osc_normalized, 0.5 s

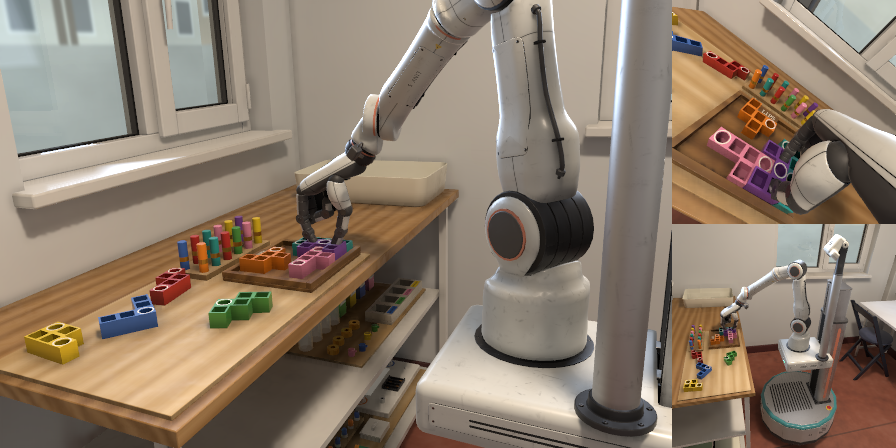R 529 -208 57, 0 2 -100, 100 2 0, 18, tips 21 40 176, 21 93 178, 9 64 89, -15 61 80, -31 60 72. Base. Camera -63 840 426, 46 -85 -27, -89 -46 -5

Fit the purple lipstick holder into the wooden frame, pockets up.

[-0.002, -0.008, -0.039, 0.006, -0.029, 0.000, 0.68, -0.004, -0.081, 0.018, -0.011, 0.082, 0.022, 0.000, 0.000, 0.000, 0.000, 0.000, 0.000, 0.000, 0.000, 0.000, 0.000, 0.000, 0.000]
